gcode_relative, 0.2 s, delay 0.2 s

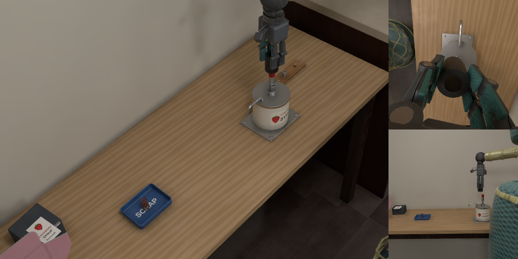R 705 -124 311, 0 0 -100, 84 -54 0, 40. Base. Camera 272 1220 1502, 33 -60 -73, -91 -41 -7

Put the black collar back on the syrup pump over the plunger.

G91 G1 X0.6 Y-1.7 Z-27.4 A0.0 B0.0 C0.0 S30.4
